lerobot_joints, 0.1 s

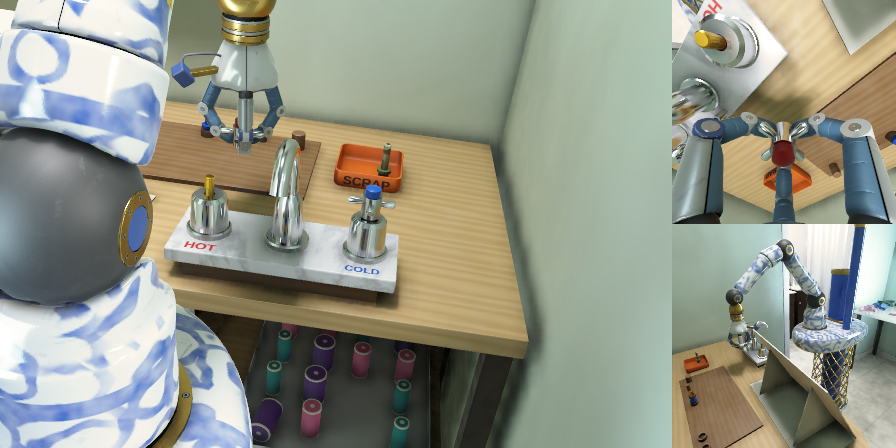R joints 4 34 4 97 -3 49 -14, 550 -8 970, 1 0 -100, 96 27 1, 19, tips 0 -19 132, 15 9 132, -13 8 131. Torso joints 582. Base. Camera -282 -191 1372, 85 4 -52, 11 -99 10
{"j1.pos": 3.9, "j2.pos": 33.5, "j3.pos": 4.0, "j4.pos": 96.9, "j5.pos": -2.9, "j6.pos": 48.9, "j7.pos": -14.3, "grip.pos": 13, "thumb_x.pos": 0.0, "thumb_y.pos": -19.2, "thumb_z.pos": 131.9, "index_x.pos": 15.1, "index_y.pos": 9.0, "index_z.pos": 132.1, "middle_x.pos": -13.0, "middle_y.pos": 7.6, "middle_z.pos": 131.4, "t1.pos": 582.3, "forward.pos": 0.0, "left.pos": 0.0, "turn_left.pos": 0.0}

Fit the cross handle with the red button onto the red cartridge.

{"j1.pos": 3.4, "j2.pos": 26.1, "j3.pos": 4.1, "j4.pos": 107.5, "j5.pos": -2.1, "j6.pos": 46.3, "j7.pos": -12.5, "grip.pos": 3, "thumb_x.pos": 0.0, "thumb_y.pos": -14.4, "thumb_z.pos": 129.2, "index_x.pos": 8.9, "index_y.pos": 4.8, "index_z.pos": 128.6, "middle_x.pos": -7.9, "middle_y.pos": 4.7, "middle_z.pos": 128.3, "t1.pos": 582.3, "forward.pos": 0.0, "left.pos": 0.1, "turn_left.pos": 0.0}
